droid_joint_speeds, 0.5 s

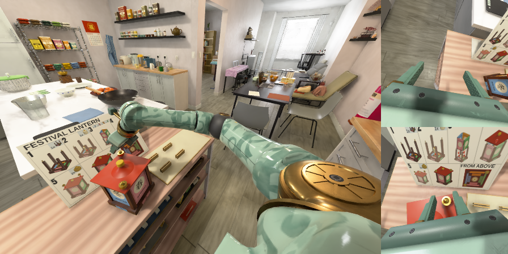R joints 82 37 -69 95 84 -80 -128, 627 -130 222, 54 29 -79, 47 -88 -1, 40. L joints 53 68 -26 135 100 -116 -83, 466 328 287, 62 3 -79, 13 -99 6, 97. Torso joints 316. Base. Head -45 33. Camera 138 -63 573, 59 -59 -54, -71 -71 0

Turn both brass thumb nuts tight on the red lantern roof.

[0.18, -0.17, -0.12, -0.20, 0.23, -0.39, 0.73, 0.64, 1.04, -0.67, -1.17, -0.22, 0.66, -0.75, 1.78, 0.27, 0.000, 0.000, 0.000, 0.000, 0.00, 0.00]
